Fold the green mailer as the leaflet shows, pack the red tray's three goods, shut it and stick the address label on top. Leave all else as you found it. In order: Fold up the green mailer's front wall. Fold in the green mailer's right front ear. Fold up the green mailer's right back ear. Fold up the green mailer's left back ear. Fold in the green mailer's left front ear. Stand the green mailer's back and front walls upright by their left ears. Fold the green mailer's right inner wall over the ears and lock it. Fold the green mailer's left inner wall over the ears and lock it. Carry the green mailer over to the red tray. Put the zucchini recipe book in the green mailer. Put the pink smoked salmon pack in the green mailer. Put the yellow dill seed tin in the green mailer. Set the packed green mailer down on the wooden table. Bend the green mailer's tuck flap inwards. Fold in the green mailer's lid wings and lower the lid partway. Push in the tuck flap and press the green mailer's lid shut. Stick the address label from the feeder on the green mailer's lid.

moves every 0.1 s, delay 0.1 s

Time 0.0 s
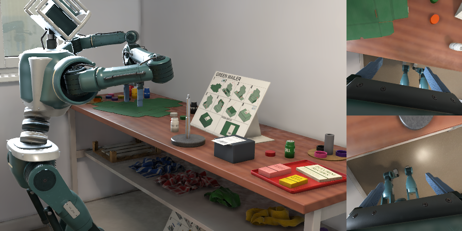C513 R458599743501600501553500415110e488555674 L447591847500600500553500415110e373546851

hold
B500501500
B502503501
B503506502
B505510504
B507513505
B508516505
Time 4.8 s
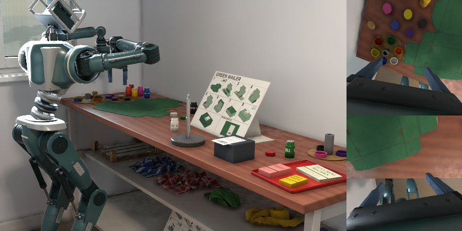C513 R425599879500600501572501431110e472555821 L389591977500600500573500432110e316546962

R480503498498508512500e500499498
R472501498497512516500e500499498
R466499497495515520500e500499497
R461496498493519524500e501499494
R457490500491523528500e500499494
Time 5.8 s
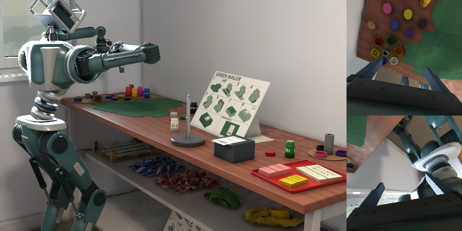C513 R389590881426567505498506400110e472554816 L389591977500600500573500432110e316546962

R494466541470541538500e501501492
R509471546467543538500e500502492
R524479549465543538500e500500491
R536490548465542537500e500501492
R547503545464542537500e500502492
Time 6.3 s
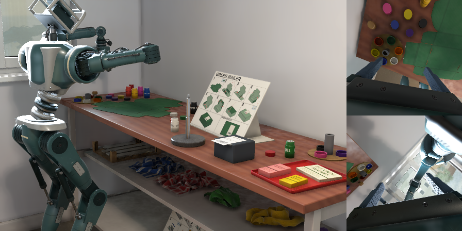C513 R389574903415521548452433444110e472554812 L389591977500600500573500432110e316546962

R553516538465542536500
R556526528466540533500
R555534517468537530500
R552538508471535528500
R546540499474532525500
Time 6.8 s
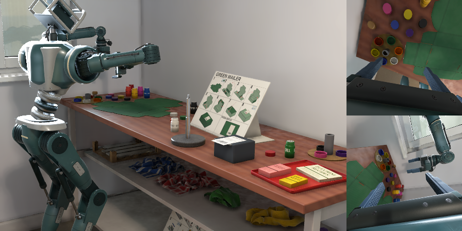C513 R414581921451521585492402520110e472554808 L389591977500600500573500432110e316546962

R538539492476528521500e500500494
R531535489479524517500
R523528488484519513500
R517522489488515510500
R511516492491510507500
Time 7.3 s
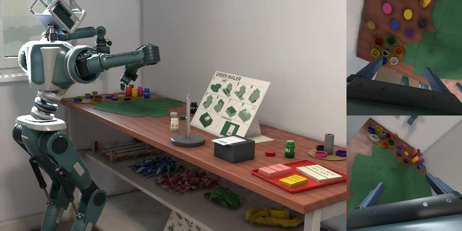C513 R436603918487550585553431549110e472555805 L389591977500600500573500432110e316546962

R505508495495505503500
hold
R500500500
hold
hold
R492503493490501500460 L513508493500512500490
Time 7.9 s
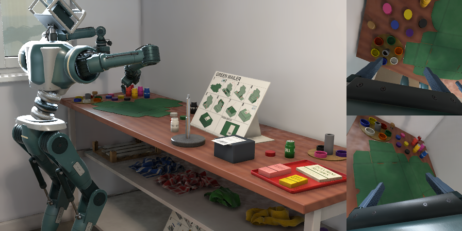C513 R440607916491557582562438549110e472555804 L389591977500600500573500432110e316546962

R484507484480501499460 L527515485500524500500
R480509480475501499460 L532519482500528500500
R480510478473501499460 L531518482500527500500
R478509477472501499460 L531518482500528500500e529506495
R478508476472501499460 L531518483500528499500e529506494
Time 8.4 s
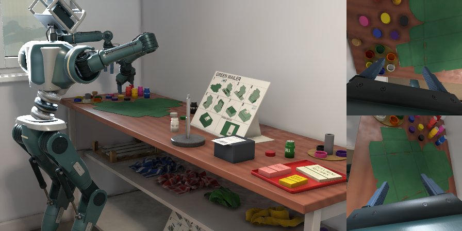C513 R432611908494581558562458566081e468539814 L401598970500600500541500409100e327550962

R479508476472501499460 L532518483500528499500e531507492
R479507477473501499460 L532518482500528500500
R479505478474501500460 L532518482500528500500
R482504480477501500460e487494531 L531518483500528499500
R489502488486500500463 L531518483500528499500
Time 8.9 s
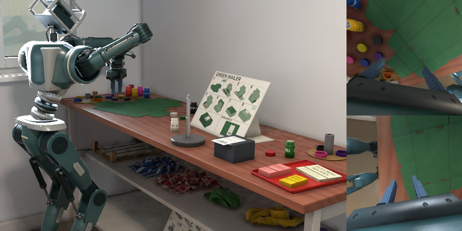C513 R421615896497599515563490577041e461531832 L417607962499600500494500400100e345554957

R496501496 L531518482500528499500
L532518482500528500500
L530516483500525500500
L518510490501516499500
hold
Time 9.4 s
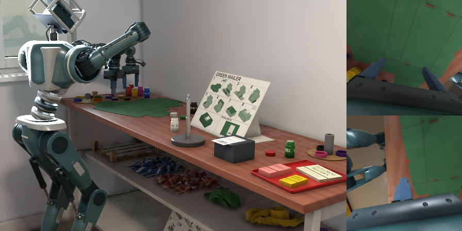C513 R417616891497600498563503578000e458530837 L436618951499600499441499419100e362561947

hold
hold
hold
hold
R501501500 L500500500
hold
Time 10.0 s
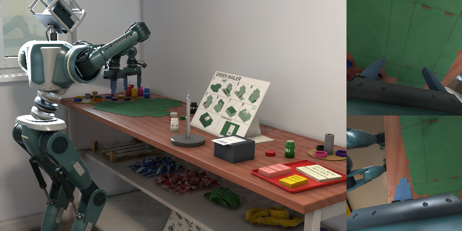C513 R417616892497600498563503578000e458530837 L438619951500600500437501422100e363562946

hold
hold
R500513500 L501521500
R500527500 L501542501e505519498
R500540501e500516517 L502552501e505524496
R500545500 L502548501e504525495
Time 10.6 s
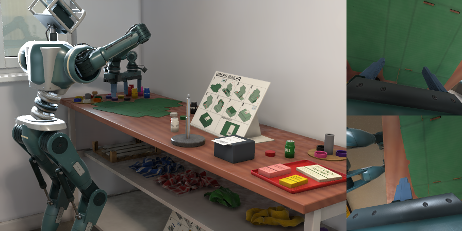C513 R418620891498600498563503578000e459533839 L438625951500600500437500422100e363566946

R499542500 L501541500e505522494
R500533500 L500530501500500500500
R500526500 L500517500
R500521500e502517506
R501512502e503513502
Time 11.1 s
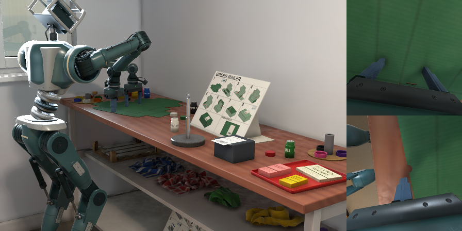C513 R417642891498600498563503578000e459543848 L438643951500600500437500422100e366575943

R502504502500501500500
hold
hold
R505503506
R509501510
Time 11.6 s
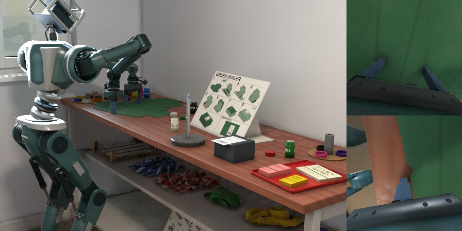C513 R417644891498600498563503577000e460546848 L438643951500600500437500422100e366575943

R509497511
R505492506
R505486507
R506482508
R508480511
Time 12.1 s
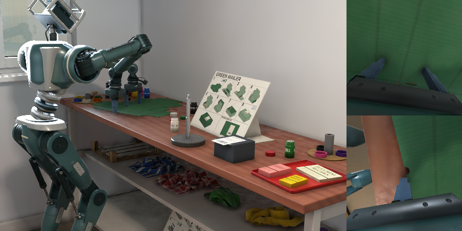C513 R419641893497600496564504577000e460545847 L439643951500600500437500422100e366575943

R511478514 L499515499
R514478519
R518481523e497492499
R523492530e497499504
R527504534e498509510
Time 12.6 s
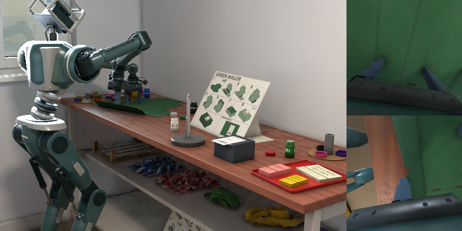C513 R423630898497600496563505577000e460541844 L439643952500600500437500422100e366575943

R527512532e498513512
R521510524
R516510518
R514512515
R510511510
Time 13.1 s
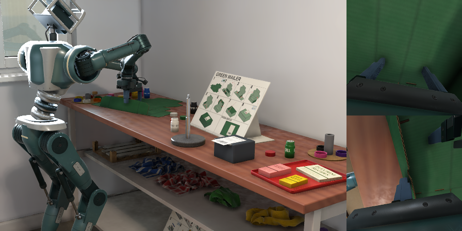C513 R433632912497600498563503577000e459546850 L439643951500600500437500422099e366575943

R506508506
R504505503
R501505500500501500500
R491510485501508498500
R483515467502515497500e504487487
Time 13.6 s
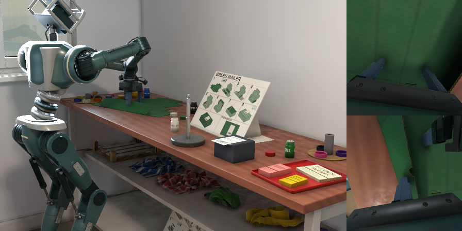C513 R435635914498600498564503577000e459549851 L439643951500600500437500422099e366575943

R499513457501518499500e513493473
R522507457500518500500e523504456
R536504460500518500500e525514448
R540502464499519501500e521517446
R539501472499519501500e514514454
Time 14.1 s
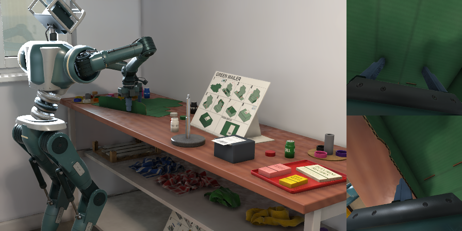C513 R440640893501600501585499553000e467549833 L439643951500600500437500422099e366575943

R535501482499519500500e508510467
R529501500499519500500e502505492
R521501519499518500500
R511501529499518500500
R502501531500519500500
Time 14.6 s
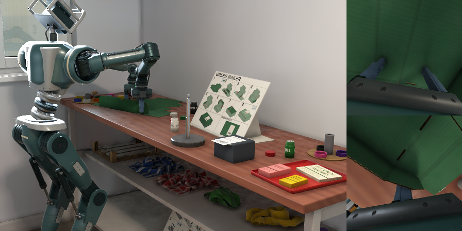C513 R456640887500600500597500523000e471554822 L439643951500600500437500422099e366575943

R492501526500519499500
R483501523501519500500
R480501521500518500500
R481501517500518500500e492496522
R482501513500519500500
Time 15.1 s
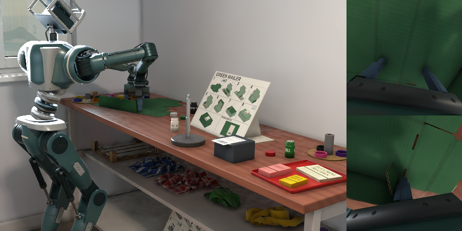C513 R452640901500600500599500484000e468554834 L438643952500600500437500422099e366575943

R481501509500519500500
R483501503500519500500
R487501499500519501500
R493501498500518501500
R495502499500516501500
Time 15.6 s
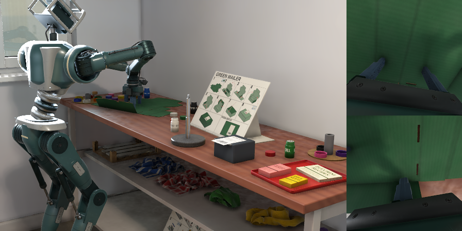C513 R443639904501600501588500453000e466552840 L438643952500600500437500422099e366575943

R497503500499510500500
R499499501499503501500e498496502
R504481506e498489498
R509462512e497482496
R513455514
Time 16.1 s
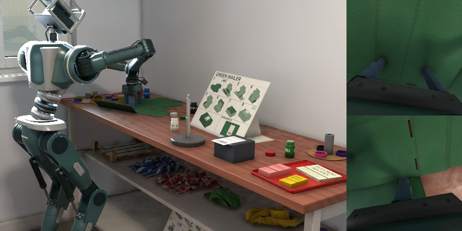C513 R442636904500600500577500437000e465550840 L438643952500600500437500422099e366575943

R517460514
R531477511499500499500
R545493508
R553504505499500499500
R555509504499500498500e502510503
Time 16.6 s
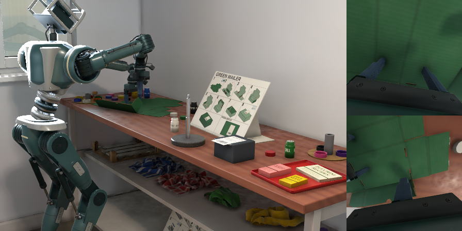C513 R452619910501600500577499437000e464545839 L438643952500600500437500422099e366575943

R554515505e500512508
R551520507499500499500
R548526507
R543530507
R531537506
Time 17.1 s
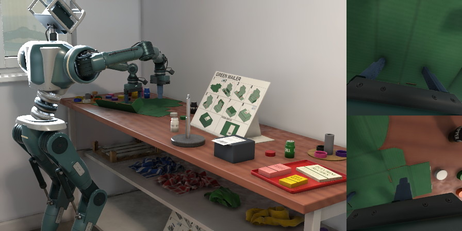C513 R483627913502600498577497437000e464555844 L438643952500600500437500422099e366575943

R517541504
R507535502
R503523502
R502512502
R501506501
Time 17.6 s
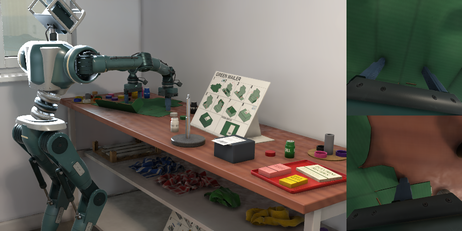C513 R492643914503600498577497437000e462569850 L438643952500600500437500422099e366575943

hold
hold
R497503507500499500500
R494501513
R494497512500499501500
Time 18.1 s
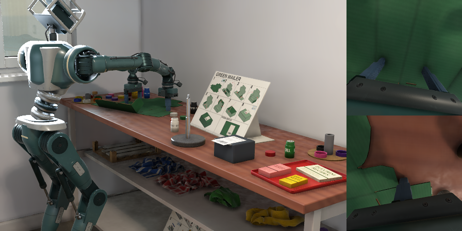C513 R492643915503600498578496437000e462569850 L438643952500600500437500422099e366575943

R496492508e498492503
R495488508
R494485509
R491484510
R489482512
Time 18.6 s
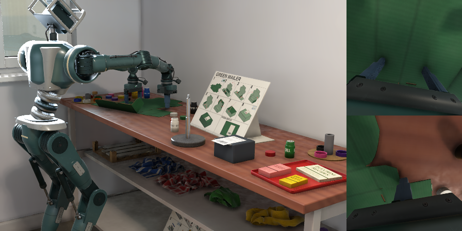C513 R491638917503600497578496438000e461565852 L438643952500600500437500422099e366575943

R485483516
R481486519501499500500
R477494526504499498500
R474505532507500497500e493496509
R478508529507500495500e493496509
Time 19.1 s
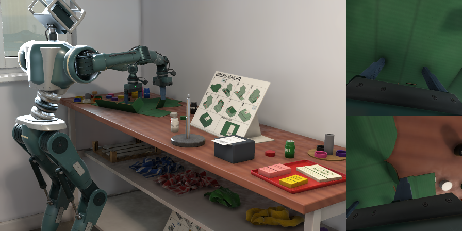C513 R483629924505600500579496438000e459560855 L438643952500600500438500422099e366575943

R481509526507500495500e493498509
R483515521506500496500
R485520516505500497500
R490522510
R495520506
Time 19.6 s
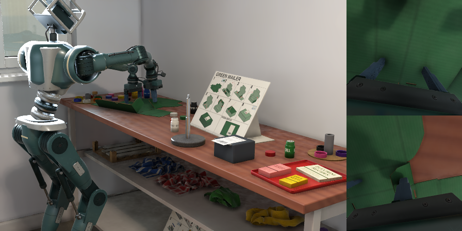C513 R472635937513598511578496438000e455561859 L438643952500600500438500422099e366575943

R498514503
R500509502
hold
R500501501 L500512498500501500460
R497482499498500504500 L500495499500500500460
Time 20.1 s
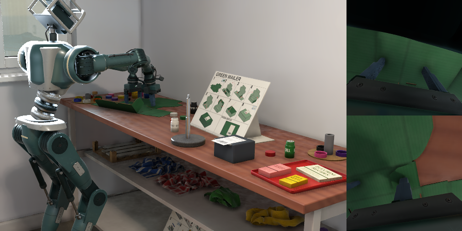C513 R470641938514598512578497438000e454564861 L438643952500600500438500422099e366575943

R492462496496500508500 L500477502499498500460
R480465486493500509500e502478495 L498474507500492499460
R468482478491500508540 L494485507500486500460
R477496484494500505540 L492495509500483500460
R493501495498500502540 L493496510500483500460
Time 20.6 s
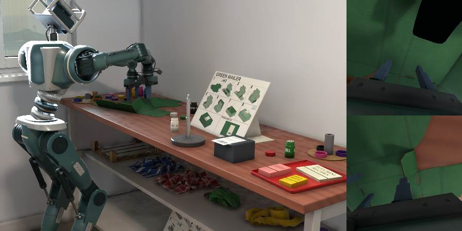C513 R461628932502600502578500438002e455556858 L437636954500600500447500415060e364571946

R498501499499500501540 L492496509500483500460e492492507
R496502498500500501540 L492496509500483500460e494493506
R494503497500500500540 L492496510500482500467
R494504496500500500540 L492496510500482500500
R492504495500500500540 L492496510500482500500
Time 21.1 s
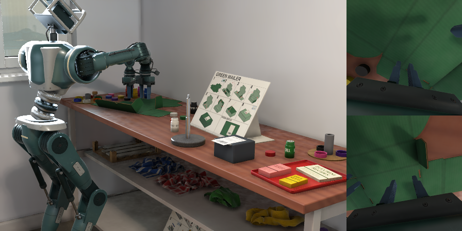C513 R458629930500600500578500438047e456556857 L433633959500600500478500402015e359568950

R491505494500500500540 L491496510500481500500
R489506493500500500535 L490498511500481500500
R488508493 L489500512500481501500
R489510494 L489501512500481501500
R490511494 L488501513501481501500
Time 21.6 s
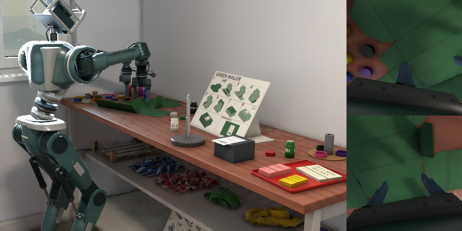C513 R453632927500600500578500438092e458555855 L427632965500600500514500401000e354567953

R492511495e500500500 L488501513501481500500e490496507
R494511496 L488501513501481500500
R496510498 L488501512501482501500
R499510499 L489501513501482501500
R500507500 L489501513500482500500
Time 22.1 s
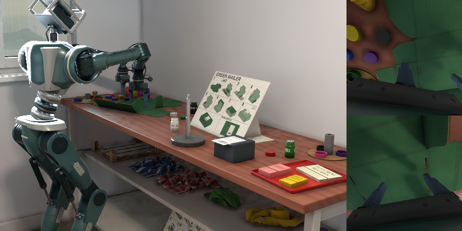C513 R449638924500600500578500438100e458557854 L421632972499600502548502413000e349566956

R500505500 L489502512500483500500
R500503500 L489502511501483500500
R500504500 L490504510501484501500
R500513500 L493517508500488501500
R500521500 L495529505500493500500e501512500
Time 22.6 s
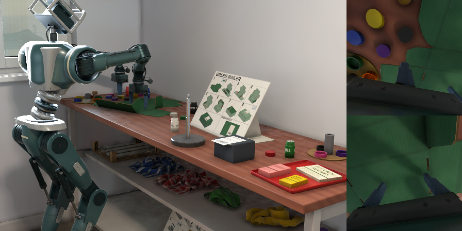C513 R449640924500600500578500438100e458558855 L415633978498600502574503433000e344567958

R500516500 L498529502e502511499
L500523501
L502514501500500500500
hold
L501506502
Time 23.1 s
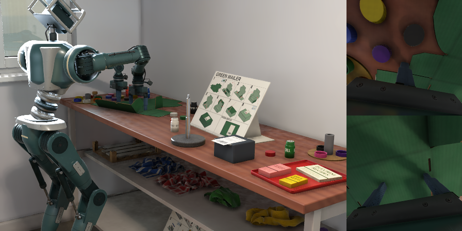C513 R449643924501600501578500438100e458560856 L413644979498600502578503438000e345572958

hold
L502506501
R500515500 L506503498
L510501495
L510497494
L508492496
